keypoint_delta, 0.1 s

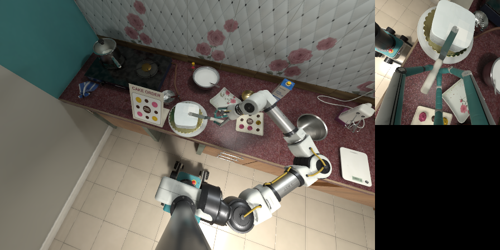R 176 795 350, -40 90 16, 32 -3 95, 11, tips 0 -20 199, 3 8 198, -3 7 198. Base. Camera 958, 0 93 36, 100 1 0

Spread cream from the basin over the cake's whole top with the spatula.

R480500436480501439518499558t500547478i453467464m547468464 B500500500
